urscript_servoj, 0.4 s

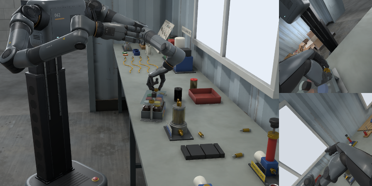R joints 34 46 -15 92 -79 47 -138, 614 -67 473, -8 97 -22, 100 7 -7, 96, tips 17 -13 122, 29 106 123, 6 107 125, -18 107 121. L joints 48 48 -51 74 100 -102 -118, 519 258 114, -1 0 -100, 86 51 -1, 16, tips 23 -31 123, 25 -63 125, 6 -63 124, -13 -42 57. Torso joints 758. Base. Camera 1547 -1156 692, -59 73 -33, 78 63 0
servoj([0.6021, 0.7952, -0.2689, 1.6000, -1.3753, 0.8235, -2.4171]) # right
rq_move(0) # right
set_thumb([0.017, -0.013, 0.122]) # right
set_index([0.029, 0.106, 0.123]) # right
set_middle([0.006, 0.107, 0.125]) # right
set_ring([-0.018, 0.107, 0.121]) # right
servoj([0.8317, 0.8390, -0.8901, 1.2948, 1.7421, -1.7817, -2.0655]) # left
rq_move(214) # left
set_thumb([0.023, -0.031, 0.123]) # left
set_index([0.025, -0.063, 0.125]) # left
set_middle([0.006, -0.063, 0.124]) # left
set_ring([-0.013, -0.042, 0.057]) # left
set_torso([0.758])
set_base([0.000, 0.000, 0.0000])

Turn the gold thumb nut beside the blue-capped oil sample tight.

servoj([0.6001, 0.7955, -0.2671, 1.6006, -1.3733, 0.8243, -2.4193]) # right
servoj([0.8530, 0.8208, -0.9127, 1.2862, 1.7140, -1.8181, -2.1351]) # left
rq_move(255) # left
set_thumb([0.018, -0.057, 0.112]) # left
set_index([0.024, -0.047, 0.119]) # left
set_middle([0.006, -0.048, 0.117]) # left
set_ring([-0.013, -0.043, 0.056]) # left
set_base([0.000, 0.000, -0.0001])
